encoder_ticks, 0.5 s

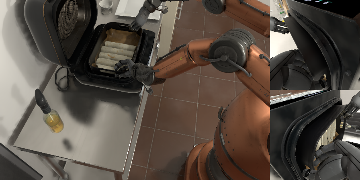R joints 20 69 -38 44 -108 -61 15, 657 -428 123, 61 -22 -76, 14 98 -17, 17, tips 13 25 104, 18 55 105, 4 54 105, -11 54 102. L joints -39 79 -31 78 -21 -30 -43, 656 -119 118, 83 15 -54, -13 99 7, 18, tips 11 -24 104, 20 -56 105, 3 -54 105, -10 -51 102. Torso joints 254. Camera 444 487 885, 13 -57 -81, -98 -22 0
2273,2834,1618,2543,817,1357,2224,17,13,25,104,18,55,105,4,54,105,-11,54,102,1606,2950,1690,2941,1805,1708,1554,18,11,-24,104,20,-56,105,3,-54,105,-10,-51,102,254

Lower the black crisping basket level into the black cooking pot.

2243,2775,1606,2609,809,1348,2218,17,13,24,104,18,55,106,4,55,105,-11,54,102,1581,2893,1689,2989,1794,1721,1554,18,12,-24,104,17,-55,105,3,-54,105,-11,-55,102,254
